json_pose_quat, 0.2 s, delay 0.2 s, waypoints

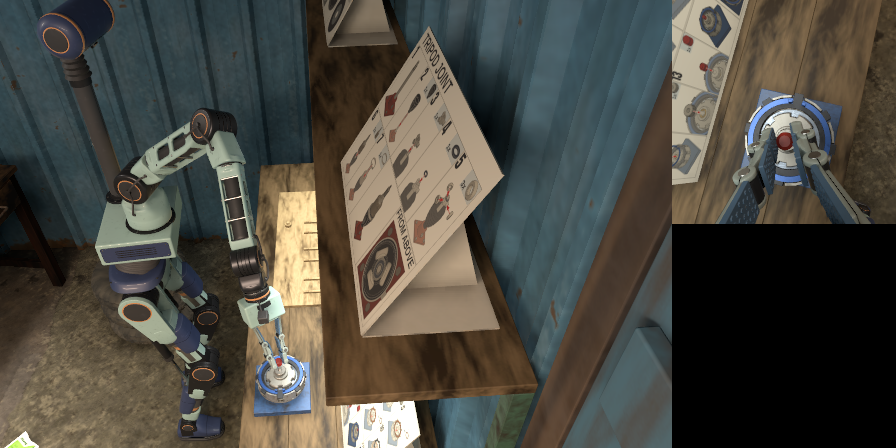R 380 -507 953, 16 -35 -92, -92 -39 -1, 17. Base. Camera 434 -1378 2135, 9 75 -65, 99 -14 -2
{"arm": {"position": [0.380, -0.507, 0.953], "rotation": [0.105, 0.819, -0.540, 0.164], "gripper": 0.017}, "base": [0.000, 0.000, 0.000]}

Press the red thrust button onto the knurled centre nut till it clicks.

{"arm": {"position": [0.380, -0.506, 0.947], "rotation": [0.107, 0.818, -0.540, 0.167], "gripper": 0.000}}
